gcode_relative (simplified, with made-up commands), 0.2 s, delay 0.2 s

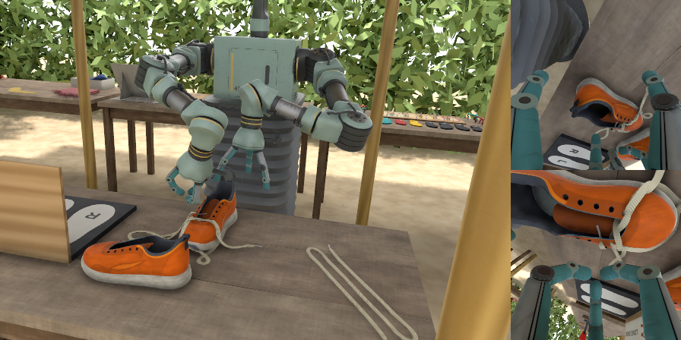R 511 -73 108, -26 -35 -90, 91 -39 -12, 14, tips 0 -15 133, 13 7 133, -13 7 133. L 364 48 128, 5 -7 -100, 43 90 -5, 142, tips 0 81 147, 71 -41 146, -71 -41 146. Base. Camera 1478 313 535, -93 -19 -32, -22 97 5

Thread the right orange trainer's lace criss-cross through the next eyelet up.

T1 G91 G1 X0.0 Y0.0 Z0.0 A0.0 B0.0 C0.0 S16.1
T1 M100 (thumb) 0.0 -2.0 0.0
T1 M100 (index) 1.4 0.6 0.1
T1 M100 (middle) -2.8 1.7 0.1
